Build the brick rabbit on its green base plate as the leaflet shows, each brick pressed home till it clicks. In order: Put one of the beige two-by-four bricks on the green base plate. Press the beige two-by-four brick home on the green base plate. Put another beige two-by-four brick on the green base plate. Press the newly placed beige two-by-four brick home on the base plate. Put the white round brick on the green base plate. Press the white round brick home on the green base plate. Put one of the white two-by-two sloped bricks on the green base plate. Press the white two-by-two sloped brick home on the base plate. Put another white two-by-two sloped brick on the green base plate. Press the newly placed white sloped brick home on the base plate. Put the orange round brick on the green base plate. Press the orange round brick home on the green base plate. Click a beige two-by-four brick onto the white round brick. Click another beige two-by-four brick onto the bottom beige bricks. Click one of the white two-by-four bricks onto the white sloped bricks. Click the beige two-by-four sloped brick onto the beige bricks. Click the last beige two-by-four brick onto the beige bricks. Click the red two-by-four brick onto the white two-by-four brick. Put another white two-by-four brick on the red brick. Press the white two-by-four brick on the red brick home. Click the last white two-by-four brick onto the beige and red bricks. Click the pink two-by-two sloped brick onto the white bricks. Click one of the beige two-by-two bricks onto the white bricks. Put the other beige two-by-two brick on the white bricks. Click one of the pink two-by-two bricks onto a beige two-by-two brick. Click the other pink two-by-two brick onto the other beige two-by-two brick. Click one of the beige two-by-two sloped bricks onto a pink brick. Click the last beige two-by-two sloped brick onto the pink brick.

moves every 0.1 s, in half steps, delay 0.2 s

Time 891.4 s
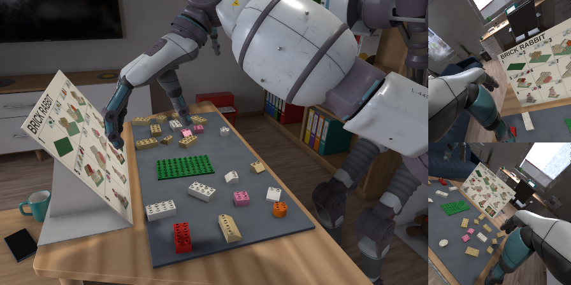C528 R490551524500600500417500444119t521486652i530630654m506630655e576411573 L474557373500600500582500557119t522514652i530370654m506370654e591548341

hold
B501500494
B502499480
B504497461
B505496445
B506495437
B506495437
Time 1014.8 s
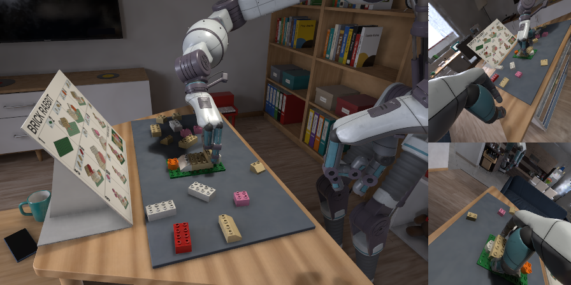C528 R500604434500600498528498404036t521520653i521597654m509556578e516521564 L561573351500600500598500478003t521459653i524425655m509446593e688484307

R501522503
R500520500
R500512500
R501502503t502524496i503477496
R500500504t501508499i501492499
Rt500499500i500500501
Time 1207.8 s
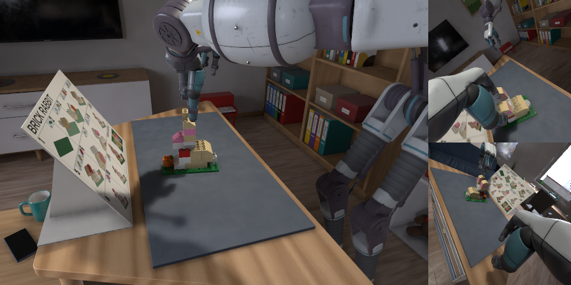C528 R496573538500600499437500422025t521527653i522589655m509554592e585483637 L491566418499600502520502402025t522473653i522411655m509445593e587499327

L578494429501480498500e599484441
L577494428501480498500e604484445
L576490430500480500500e603482454
L577492428498480499500e605482460
L575494432499482497500e605482464
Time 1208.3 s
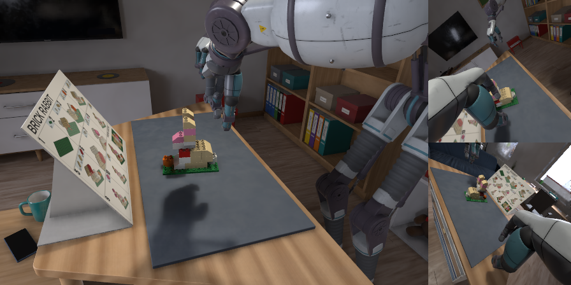C528 R496573537500600499437500422025t521527653i522589655m509554592e585483637 L508564402499600501535502406025t522473653i522411655m509445593e607495314

L570494436499482497500
L561494444499484497500
L550496452499486497500
L537496463498490499500
L528498474498494499500
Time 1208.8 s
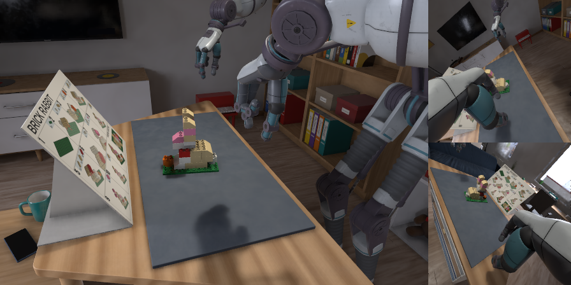C528 R496573537500600499437500422025t521527653i522589655m509554592e585483637 L528562384499600500551501414025t522473653i522411655m509445593e636491305

L515498485
hold
hold
hold
hold
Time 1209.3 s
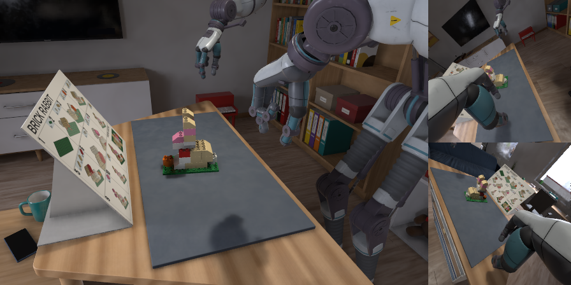C528 R496573537500600499437500422025t521527653i522589655m509554592e585483637 L533561379500600500554500416025t522473653i522411655m509445593e642490304

hold
hold
hold
hold
hold
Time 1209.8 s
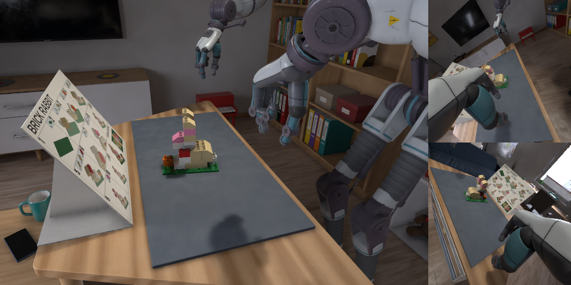C528 R496573537500600500437500422025t521527653i522589655m509554592e585483637 L533561379500600500554500416025t522473653i522411655m509445593e642490304

hold
hold
hold
hold
hold
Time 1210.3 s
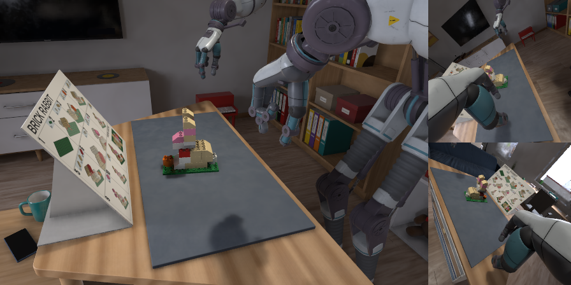C528 R496573537500600500437500422025t521527653i522589655m509554592e585483637 L533561379500600500554500416025t522473653i522411655m509445593e642490304

done
